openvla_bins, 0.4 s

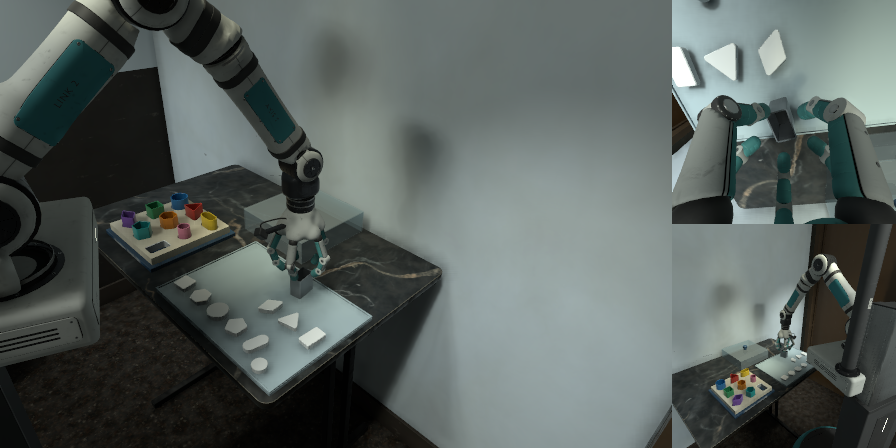R -80 92 1048, -4 86 51, 26 -49 83, 62, tips 0 -39 146, 37 -12 146, 23 32 147, -23 31 146, -37 -12 146. Base. Camera 1455, 4 -86 -51

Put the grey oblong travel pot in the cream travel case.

128 134 131 128 129 128 100 128 128 128 128 128 128 128 128 128 128 128 128 128 128 128 128 128 128
